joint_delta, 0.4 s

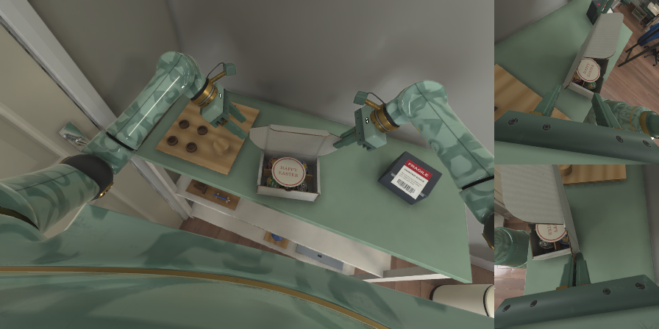R joints 49 26 -48 68 105 -96 -41, 517 -145 148, -4 50 -86, 100 9 1, 2. L joints 30 26 -24 92 103 -103 -8, 469 133 194, 6 -66 -75, -94 -30 18, 60. Torso joints 483. Base. Head 15 60. Camera 92 17 664, 48 13 -87, 26 -97 0

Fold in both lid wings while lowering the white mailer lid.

R499500500499500501499502 L560476456471452431421500 T501 B500500500
